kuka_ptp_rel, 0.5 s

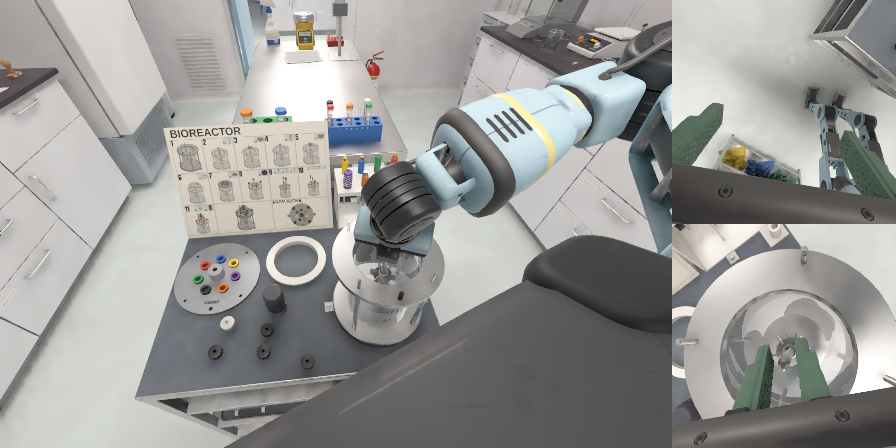R joints 129 50 -120 137 69 -87 132, 389 -263 211, 30 -28 -91, -69 -73 0, 22. L joints 129 87 -78 126 -70 114 -136, 308 411 386, 0 0 -100, 0 -100 0, 110. Torso joints 461. Base. Head -26 47. Camera 150 -35 617, 61 -30 -73, -44 -90 0

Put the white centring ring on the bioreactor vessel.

R: PTP_REL {A1 0.84, A2 -6.64, A3 8.70, A4 -16.90, A5 15.85, A6 1.63, A7 -12.58}
R: GRIP(79.0)
L: PTP_REL {A1 0.00, A2 0.13, A3 -1.25, A4 0.08, A5 -0.51, A6 -0.60, A7 -0.28}
SET_torso({t1 3.0})
